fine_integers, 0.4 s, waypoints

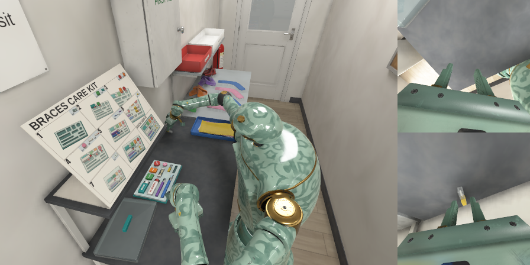R 511 -607 38, 34 -24 -91, 57 82 0, 29. L 409 169 124, -2 -2 -100, -88 -47 2, 50. Base. Camera 400 583 887, -6 -80 -60, -100 7 0
51108,-60740,3845,8094,26035,-1767,2943,40875,16949,12375,26735,-16058,-83,5013,0,0,0

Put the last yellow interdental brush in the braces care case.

51436,-60934,2321,8095,26025,-1774,2943,40886,16948,12369,26735,-16056,-84,5013,3,6,0
